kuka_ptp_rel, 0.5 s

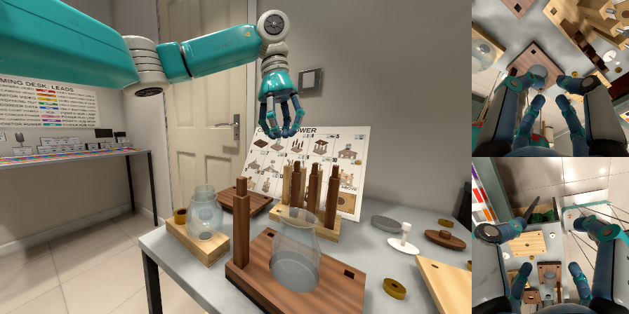R joints 98 94 -57 126 -56 103 116, 312 -320 329, 1 1 -100, -57 82 0, 78, tips 0 -46 123, 45 0 123, 0 46 123, -46 0 123. L joints 88 51 -58 86 -76 99 53, 505 174 249, -7 -19 -98, 100 -5 -6, 25, tips 0 19 123, 19 0 123, 0 -19 123, -19 0 123. Torso joints 350. Base. Head 35 10. Camera 154 54 257, 81 57 -18, 57 -82 0

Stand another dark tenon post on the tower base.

R: PTP_REL {A1 0.04, A2 -0.05, A3 0.01, A4 0.01, A5 0.02, A6 0.02, A7 0.08}
R: GRIP(78.3)
L: PTP_REL {A1 1.95, A2 -10.00, A3 -3.01, A4 -20.64, A5 -3.50, A6 -0.78, A7 -10.36}
L: GRIP(24.5)
